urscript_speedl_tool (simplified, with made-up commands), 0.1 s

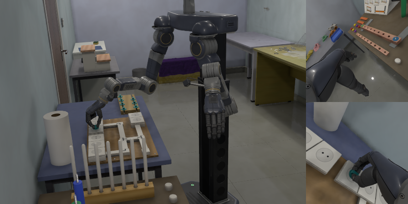R -351 706 1715, -1 100 0, -97 -1 -25, 6, tips 16 35 123, 24 57 125, 6 55 124, -10 43 56, -22 42 51. L 194 556 1251, 0 100 0, 8 0 100, 96, tips 15 12 123, 21 -106 124, 4 -106 125, -13 -107 122, -28 -104 102. Base. Camera 772, -2 33 95, 100 6 0

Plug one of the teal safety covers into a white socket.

right: speedl(in_tool([0.007, -0.008, 0.055, 0.00, 0.00, 0.00]), a=5)
right: rq_move(255)
right: set_thumb([0.000, 0.000, 0.000])
right: set_index([0.000, 0.000, 0.000])
right: set_middle([0.000, 0.000, 0.000])
right: set_ring([0.000, 0.000, 0.000])
right: set_little([0.000, 0.000, 0.000])
left: speedl(in_tool([-0.004, 0.001, 0.000, 0.00, 0.00, 0.00]), a=5)
left: rq_move(0)
left: set_thumb([0.000, 0.000, 0.000])
left: set_index([0.000, 0.000, 0.000])
left: set_middle([0.000, 0.000, 0.000])
left: set_ring([0.000, 0.000, 0.000])
left: set_little([0.000, 0.000, 0.000])
set_base([0.000, 0.000, 0.00])
